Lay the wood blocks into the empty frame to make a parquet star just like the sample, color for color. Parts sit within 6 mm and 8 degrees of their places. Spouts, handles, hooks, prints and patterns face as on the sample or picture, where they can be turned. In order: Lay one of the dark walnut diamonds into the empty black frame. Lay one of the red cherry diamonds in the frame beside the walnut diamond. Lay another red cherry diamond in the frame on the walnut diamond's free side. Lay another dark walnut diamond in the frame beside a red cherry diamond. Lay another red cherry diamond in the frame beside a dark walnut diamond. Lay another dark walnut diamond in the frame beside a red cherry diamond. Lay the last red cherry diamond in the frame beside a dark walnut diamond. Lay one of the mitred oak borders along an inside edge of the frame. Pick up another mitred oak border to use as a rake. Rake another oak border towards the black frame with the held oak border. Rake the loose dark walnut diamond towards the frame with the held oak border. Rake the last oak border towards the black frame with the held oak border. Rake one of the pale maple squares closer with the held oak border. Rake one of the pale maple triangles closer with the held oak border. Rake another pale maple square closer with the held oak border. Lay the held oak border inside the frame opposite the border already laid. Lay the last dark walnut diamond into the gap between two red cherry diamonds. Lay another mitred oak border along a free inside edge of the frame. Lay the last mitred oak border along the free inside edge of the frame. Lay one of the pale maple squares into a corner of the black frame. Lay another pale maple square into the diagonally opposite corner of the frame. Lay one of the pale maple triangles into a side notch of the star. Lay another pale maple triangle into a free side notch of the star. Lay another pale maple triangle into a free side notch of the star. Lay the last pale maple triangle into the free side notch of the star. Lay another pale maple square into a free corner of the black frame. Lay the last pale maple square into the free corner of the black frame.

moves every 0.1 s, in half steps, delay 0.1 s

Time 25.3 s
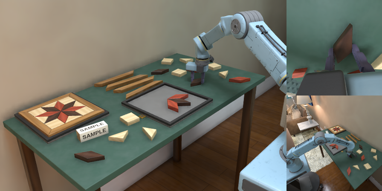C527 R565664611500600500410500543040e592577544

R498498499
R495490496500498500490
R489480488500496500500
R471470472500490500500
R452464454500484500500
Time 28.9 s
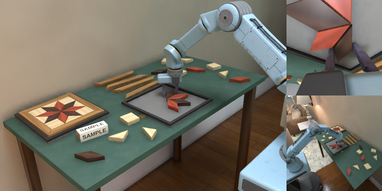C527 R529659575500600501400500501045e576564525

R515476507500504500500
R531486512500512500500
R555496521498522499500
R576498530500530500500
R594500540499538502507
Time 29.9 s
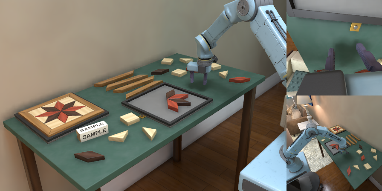C527 R567656590500600500414500551052e593557529

R609502544500542500500e537504517
R609502544500542500500
R607500543501544498500
R609500544500544500500
R597500539500538500500
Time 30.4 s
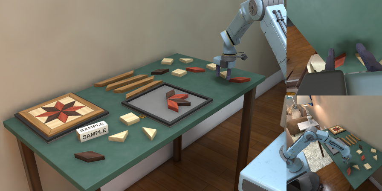C527 R597656601500600500442500581052e605558535

R586502536500534500500
R561504526500526500500
R539506516500516500500
R519506508500508500500
R506504502
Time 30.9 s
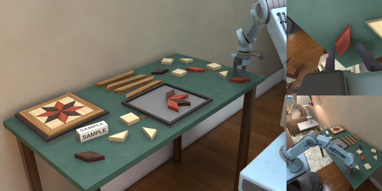C527 R615657609500600500464500593052e614562540

hold
hold
hold
R500506500
R500514500
R500524500
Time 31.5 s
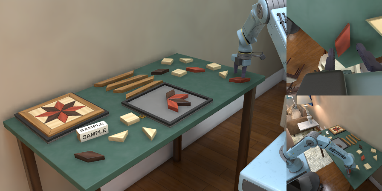C527 R615658609500600500464500593052e614562540

R500528500
R500524500
R500518500500500500480
hold
R500502500
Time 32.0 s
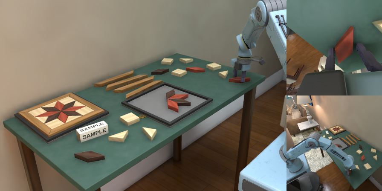C527 R615664609500600500464500593052e614565543

hold
hold
hold
R500498500
R498492499
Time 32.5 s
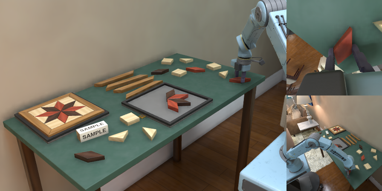C527 R615664609500600500464500593040e614566543

R494480498500502500500
R478466492500508500500
R459458485501514498500
R429464473501520498500
R407476466498528499500e434480467
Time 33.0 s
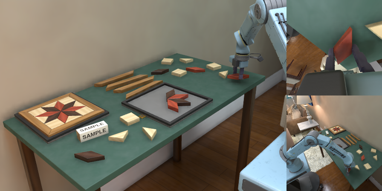C527 R610657607500600501470499595040e611561539

R392488462497534500500e424488467
R386498460500536500500
R385500458500536500500
R383500457500536500500
R385500458500536500500
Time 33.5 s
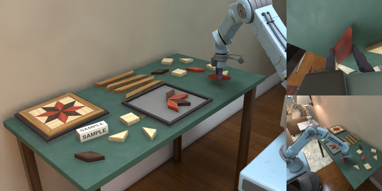C527 R581654597500600500500500600040e591558530

R385502458500536500500
R385502458500536500500
R385500458500536500500e427520459
R383498460500536500500e427524459
R386500460500536500500e433528462
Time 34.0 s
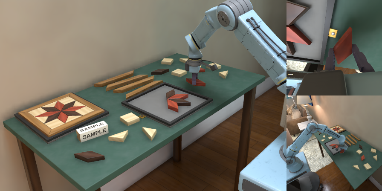C527 R549654585500600501534500594040e572561519

R387502458500536500500e438532463
R387502458500536500500e439538464
R396502463500532500500
R413502468499526502500
R438506478499520502500
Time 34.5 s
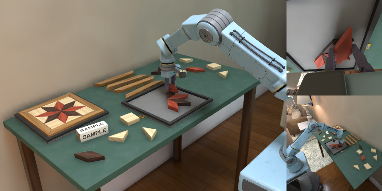C527 R518654574500600500563499577040e555570509

R463510488500512500500
R484506495
R494502498500502500500
hold
hold
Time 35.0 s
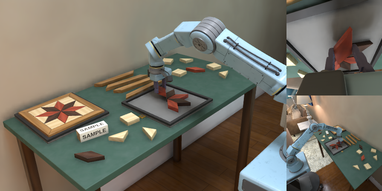C527 R508656571500600500571500570040e550575507

R502504501
R500510500
R500516500
R500520500502502501500
R502520501
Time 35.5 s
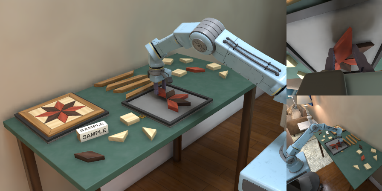C527 R508658571500600500571500570040e549577508

R504518501
R504512501
R503508500
hold
hold
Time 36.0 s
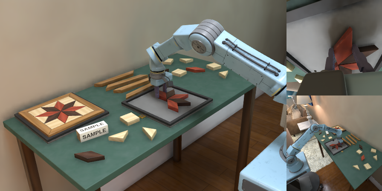C527 R509662571499600501572500570040e549577508

hold
R500500500500500500510
R500500500500500500505
hold
hold
R500494500
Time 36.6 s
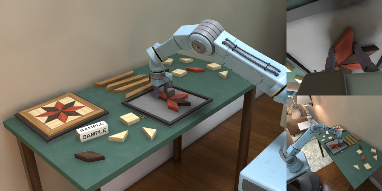C527 R509662571499600501572500570045e549577508

R498486499
R497472495500498500500
R493458489
R484456475499494502500
R472466452497486503500
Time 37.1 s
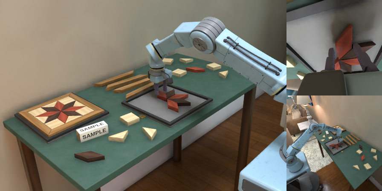C527 R508656570499600501571500570045e550574506

R460482429499480504500
R449492407501476506500e486474440
R442498394499472507500
R440500390499470507500
R440498393499470507507
